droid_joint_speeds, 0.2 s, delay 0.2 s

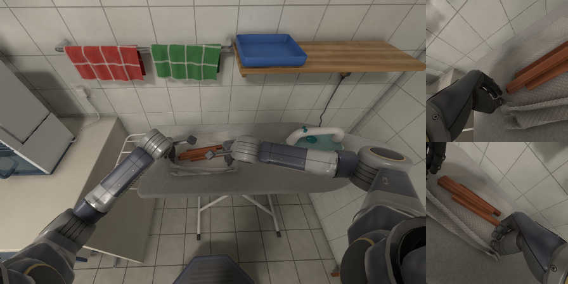R joints 39 68 -102 103 -147 69 -110, 489 -93 914, -4 0 -100, 99 9 -4, 5, tips 15 36 125, 21 56 125, 4 57 126, -13 57 122, -27 59 109. L joints 37 42 -74 97 15 -86 53, 522 136 913, -6 -1 -100, -98 -18 6, 4, tips 15 -38 124, 21 -56 125, 4 -57 125, -13 -57 122, -28 -59 110. Torso joints 637. Base. Camera 111 -5 1494, 64 -4 -77, -7 -100 0

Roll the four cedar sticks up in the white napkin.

[0.01, -0.09, -0.05, -0.06, -0.10, -0.06, 0.00, 0.95, 0.000, 0.000, 0.000, 0.000, 0.000, 0.000, 0.000, 0.000, 0.000, 0.000, 0.000, 0.000, 0.000, 0.000, 0.000, 0.02, -0.06, -0.04, -0.07, -0.05, 0.09, 0.00, 0.95, 0.000, 0.000, 0.000, 0.000, 0.000, 0.000, 0.000, 0.000, 0.000, 0.000, 0.000, 0.000, 0.000, 0.000, 0.000, 0.002, 0.000, 0.000, 0.00]
